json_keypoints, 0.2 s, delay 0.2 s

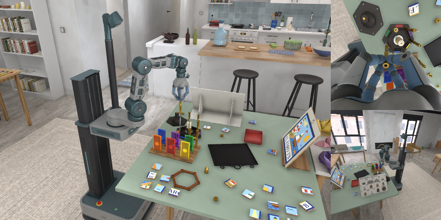R 430 252 1075, 0 0 -100, 52 -85 0, 8, tips 0 -14 157, 14 0 156, 0 14 157, -14 0 157. Base. Camera 950 -1283 1801, -34 82 -45, 92 38 0
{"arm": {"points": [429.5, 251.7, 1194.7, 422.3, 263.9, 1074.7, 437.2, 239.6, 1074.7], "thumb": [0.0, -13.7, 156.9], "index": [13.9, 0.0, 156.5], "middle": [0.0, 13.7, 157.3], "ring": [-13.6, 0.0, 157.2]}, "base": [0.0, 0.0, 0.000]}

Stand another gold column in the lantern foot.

{"arm": {"points": [433.2, 254.1, 1153.3, 428.2, 262.7, 1033.3, 438.6, 245.7, 1033.3], "thumb": [0.0, -0.1, 149.5], "index": [-6.1, -1.0, 143.8], "middle": [-1.0, -8.2, 144.4], "ring": [8.4, -1.0, 144.3]}, "base": [0.1, 0.0, 0.000]}
